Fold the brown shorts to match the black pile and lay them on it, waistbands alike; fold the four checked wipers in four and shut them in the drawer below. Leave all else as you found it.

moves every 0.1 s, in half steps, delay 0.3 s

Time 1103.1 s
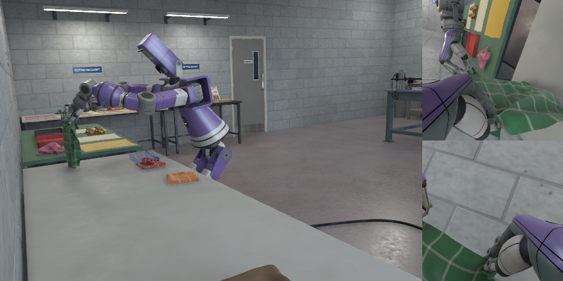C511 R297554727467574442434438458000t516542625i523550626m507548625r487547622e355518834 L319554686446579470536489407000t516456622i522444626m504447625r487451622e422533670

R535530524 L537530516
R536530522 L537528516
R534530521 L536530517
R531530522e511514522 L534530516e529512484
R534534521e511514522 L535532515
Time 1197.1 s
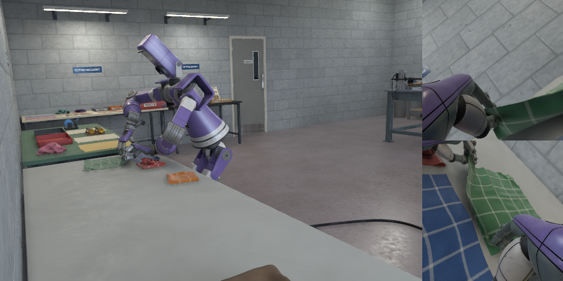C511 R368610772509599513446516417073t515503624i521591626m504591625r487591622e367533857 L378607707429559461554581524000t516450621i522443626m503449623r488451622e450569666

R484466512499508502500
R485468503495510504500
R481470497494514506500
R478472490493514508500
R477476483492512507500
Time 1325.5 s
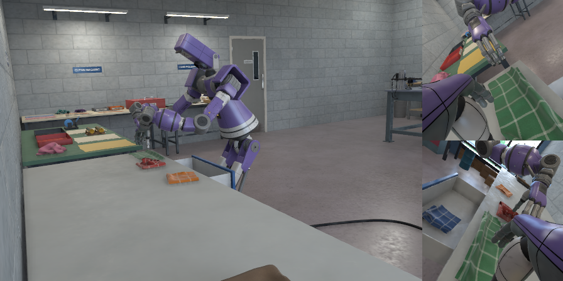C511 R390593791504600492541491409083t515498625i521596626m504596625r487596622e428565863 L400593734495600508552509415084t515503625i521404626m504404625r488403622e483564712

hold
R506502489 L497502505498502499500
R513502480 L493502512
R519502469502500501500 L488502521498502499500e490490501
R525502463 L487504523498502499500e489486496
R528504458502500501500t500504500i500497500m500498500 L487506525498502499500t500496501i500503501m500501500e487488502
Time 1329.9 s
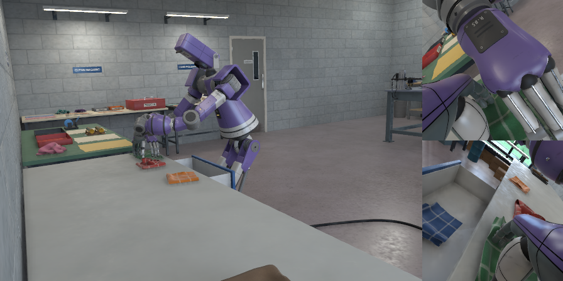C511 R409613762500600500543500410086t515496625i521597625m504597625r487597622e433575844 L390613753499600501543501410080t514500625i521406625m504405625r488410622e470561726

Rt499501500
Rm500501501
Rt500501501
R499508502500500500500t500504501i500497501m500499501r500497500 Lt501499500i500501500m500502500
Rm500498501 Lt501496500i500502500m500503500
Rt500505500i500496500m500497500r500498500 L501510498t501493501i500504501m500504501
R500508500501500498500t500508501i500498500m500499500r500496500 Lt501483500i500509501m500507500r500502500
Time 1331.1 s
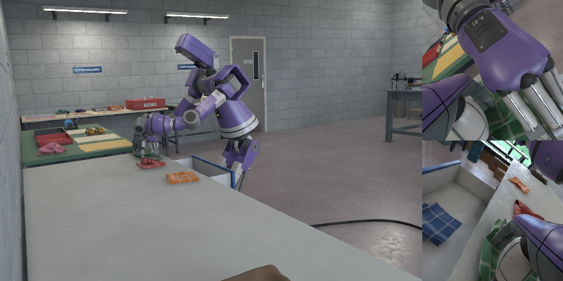C511 R409613762500600499543499410059t515513625i521583627m504590625r487590622e433575844 L390613753499600500543500410052t514483625i521417626m504414625r488413622e470560726

R498506504t500501500i500494499m500493500r500495500 L501508498t501502500i500501500m500502500r500503500
Rt499480505i500509501m500504501r500501500 Lt500509500i500494500m500496500r500495500
Rt498468505i501518502m500511502r500504500 Lt500513501i500491500m500493501r500491500
R500504500t499473503i501518501m500511501 Lt500513501i500492500m500493501r500492500
Rt499479500i501514500m500508500 Lt500510501i500494500m500494501
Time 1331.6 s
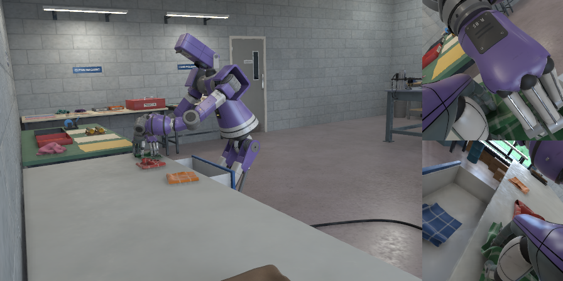C511 R409613762501600499543498410024t516534622i520569624m504576624r487583622e433575844 L390613753499600501543501410045t515481624i521422625m504420625r488421622e470561726

Rt500486500i500505500m499505500 Lt501507500i500498500
Rt500490499i499500500 Lt501505500m500496500
Rt500501500i500497500m500499500r500498500 Lt501500500i500503500m500501500r500502500
R499508502t500507500r500497500 Lt501494500m500502500r500506500
Rt501521500i500491500m500495500 Lt501479499i500510500m500506500
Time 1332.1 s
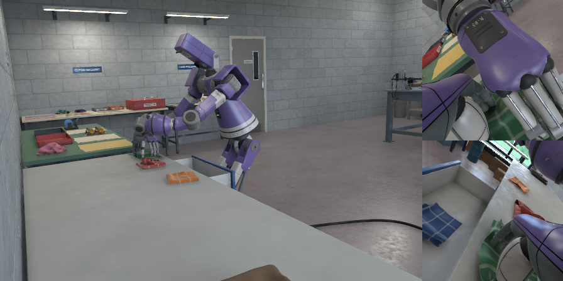C511 R409613762501600499543499410070t515503624i521588625m504588625r487586622e433575844 L390613753499600500543501410066t515495625i521413625m504414625r488413622e470561726

Rt502534496i499483499m500490499r500498500 L503510499t502466495i500517499m500510499
Rt503538492i499479497m500487498r500496500 Lt503464492i499520497m500513498r500504500
Ri500483497m500487499r500491500 Lt502478494i500516497m500513499r500509500
Rt501509497m500491499r500490500 Lt501494498m500510499r500511500
Rt499495503i500499501m500497501r500494500 Lt499507503i500500501m500502501r500506500
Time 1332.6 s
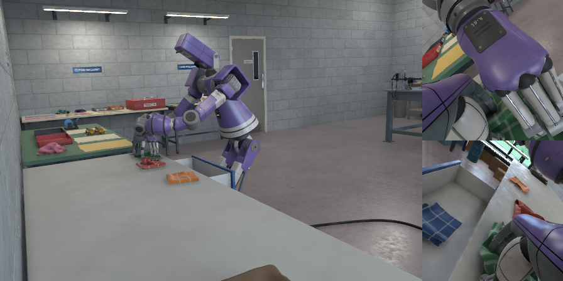C511 R409613762501600499543499410025t516535621i520572624m504578624r487582622e433575844 L390613753499600501543501410021t516464621i521430624m504424624r488420622e471561726

Rt498481506i500509502m500504502r500501500 L501504498t498519505i500490502m500494502r500497500
Rt498474506i500514503m500508502r500505500 Lt498525505i500485502m500489502r500493500
R502506501t499479504i500514502m500508502 Lt499520503i500485502m500489502r500494500
Rt499486501i501512501m500507501 Lt500515501i500489501m500492501
Rt500490500i501508500m500504500 Lt500511501i500493501m500495501
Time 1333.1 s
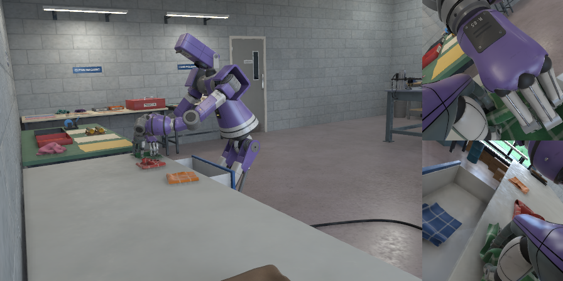C511 R409613762501600498543498410029t516528623i521570624m504573624r487576622e433575844 L390613753499600501543501410028t515472623i521430624m504428624r488424622e471561726

Rt500491500i501505500m500503500 Lt500509501m500496501
Rt500498501i500499501m500499501r500498500 Lt500501501i500501500m500500501r500502500
Rt501506500i500498500m500499500r500497500 L501510498t501493500m500501500r500503500
Rt502518498i499491499m500496499r500497500 Lt502479497i500510499m500505499
Rt503530493i499485497m500492498 Lt503467492i500516497m500508498
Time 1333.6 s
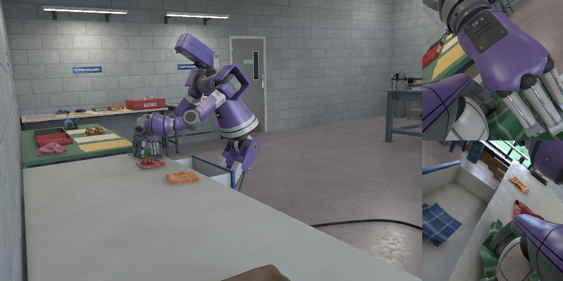C511 R409613762501600499543498410050t514515624i521580625m504580625r487578622e433575844 L390613753499600501543501410052t515487624i521419626m504420625r488422622e471561726

R499508502t503534489i499481496m500489498r500498500 Lt503466489i500519496m500511498r500503500
Rt502524490i500483496m500489498r500495500 Lt502476491i500517496m500511498r500506500
R499506502500500500500t501513495i500488497m500491499r500493500 Lt501489496i500511498m500509499r500508500
Rt501506499i500491499m500494500r500492500 Lt500494499m500506500r500507500
R499508502m500496500r500494500 L501508498t500495499m500505500r500506500
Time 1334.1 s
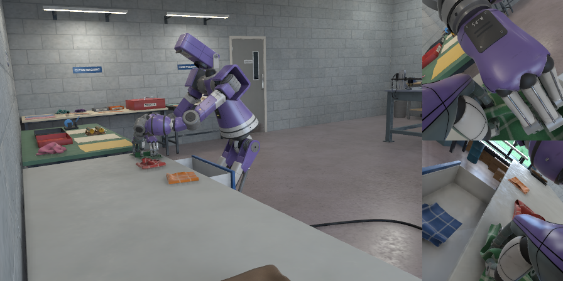C511 R409614762501600499543498410002t517549616i520563622m504568623r487573622e433575844 L390614753499600501543501410002t517452616i521437623m504432623r488428622e471561726

Rt500505499m500496500r500495500 L501508498501500498500t500496499i499508498r500505500
R502510501501500498500i500491498m500496500r500496500 L503510499t500494499i499509498m500505500r500504500
Rt500505499r500497500 L501510498500500500500
R501508503t501509497i500489497m500495499r500497500 L501510498500500500500t501490496i500512497m500505499r500502499
R501508503500500500500t501515493i500485495m501493498 Lt502485493i500515495m500507498r500503499
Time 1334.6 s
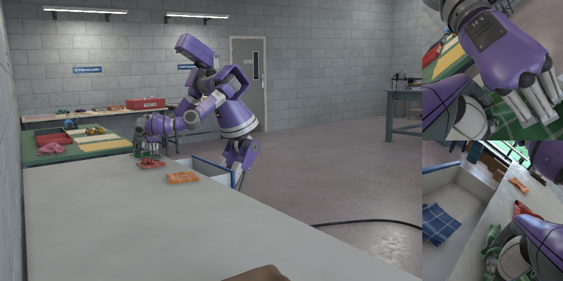C511 R409613762501600498543497410000t517548618i521562624m504562624r487563622e433575844 L390613753499600502543502410000t517453618i520438624m504437624r488437622e470561726

Rt501516492i499484494r500498500 Lt502484492i500516494m500508497
Rt501517492i499483494m500492497r500498500 L502510496500500500500t502482491i500517494r500502500
R500510500501500498500 Li499517494m501508497
Ri500482493 L503508499501500498500
R500508500500500500500t502517491m501491497r500499500 L503508499501500498500t501482490i499518493m501508497r500501500
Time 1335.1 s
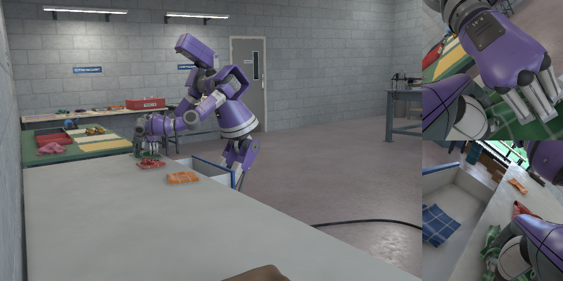C511 R409613762502600497543496410000t517549619i520562625m504562624r487559622e433575845 L390613753498600502543503410000t518452619i521438624m504439624r488441621e471561726

Ri499481493 L501510498t502481490m500508497
hold
Rt501518491r500499500 Lr500501500
Li499519493m501509497
Rm500491496
Ri500480492
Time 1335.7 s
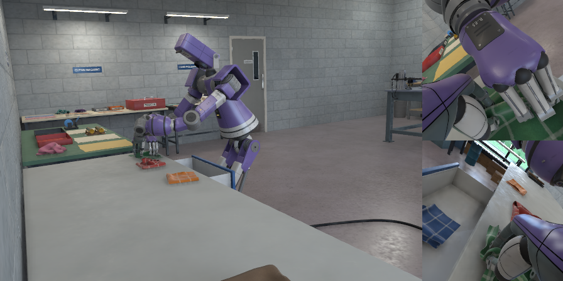C511 R409613762502600496543495410000t517549619i520563625m504561625r487557622e433576845 L390613753498600504543504410000t518452619i522438625m504440624r488443621e471561726

Rt502518490 Lt501480490r500501500
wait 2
R501504503 L503504499
R501498503 L503498499t501480489m500509496
R502488501 L500490500i498520492
R500480500504498502500 L500482500498500499500
R500476500r500499500 L502476501498500499500
R502476501 L502474501498500499500
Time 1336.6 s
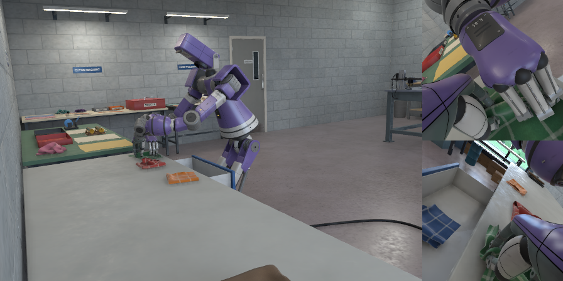C511 R409613762502600496543496410000t518549619i522563625m504561625r487557622e433575845 L390613753499600503543504410000t518452620i522438625m504440625r488444621e471561725

R500474500502500501500 L502472501498500499500
R500474500 L502474501
R503474499503500499500 L502476501498500499500
R504474500 L502474501
R504476500500498500500 L504476500
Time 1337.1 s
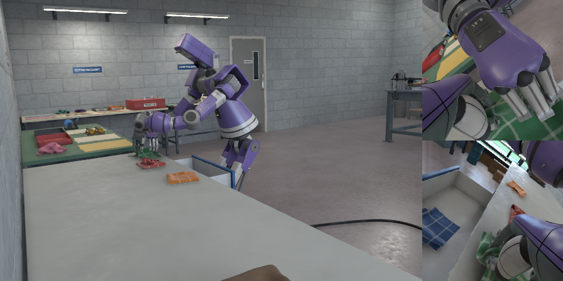C511 R409606762501600498544498410000t518549619i522563625m504560625r487556622e431573845 L391606753499600501543502410000t518452620i522438625m504441624r488444621e471560723

R504476500 L506476501501498498500
R506476501502498501500 L506476501
R506474501 L506474501500498500500
R508476502 L509476500
R510476503 L511476501
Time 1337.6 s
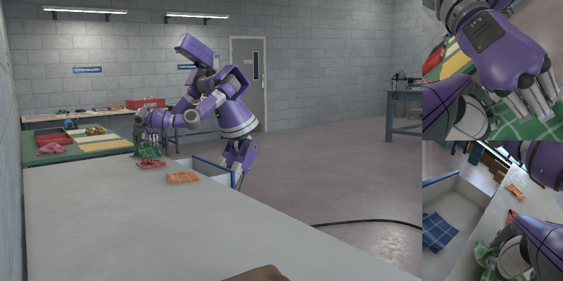C511 R410599762501600499544499410000t518549619i522563625m504560625r487556622e428572844 L392599753500600501544501410000t518452620i522438625m504441624r488444621e472559721

R510476503500498500500 L511476501499498497500
R511476501 L511476501
R511476501 L512478502
R512476502503498499500 L512476502
R512478502 L513478501500498500500
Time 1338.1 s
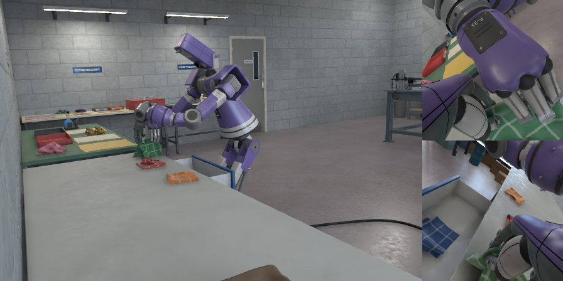C511 R413592763500600500546500411000t518549619i522563625m504560625r487556622e427570844 L394592753501600500545500411000t518452620i522438625m504441624r488444621e473558719

R512480502 L513480501
R511484501 L511484501
R508488502 L506488501
hold
hold
